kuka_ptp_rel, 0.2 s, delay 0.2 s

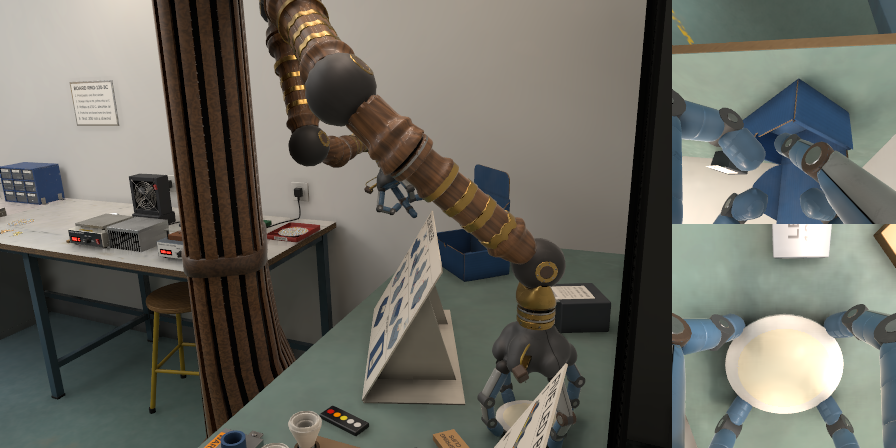R joints 86 66 -128 67 78 -48 -106, 435 -708 18, 0 0 -100, -17 99 0, 109, tips 0 -64 179, 65 0 179, 0 65 179, -64 0 179. L joints 93 -37 -42 120 10 -102 -139, 455 215 149, 35 -45 -82, 0 88 -48, 15, tips 0 1 179, 34 0 132, 0 -34 132, -34 0 132. Torso joints 615. Base. Camera 36 -1544 629, 9 96 -27, 99 -11 -5

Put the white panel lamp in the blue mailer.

R: PTP_REL {A1 1.41, A2 2.29, A3 0.23, A4 4.22, A5 -0.68, A6 -1.42, A7 2.04}
R: GRIP(94.7)
L: PTP_REL {A1 0.02, A2 0.03, A3 0.08, A4 0.02, A5 0.08, A6 -0.07, A7 -0.06}
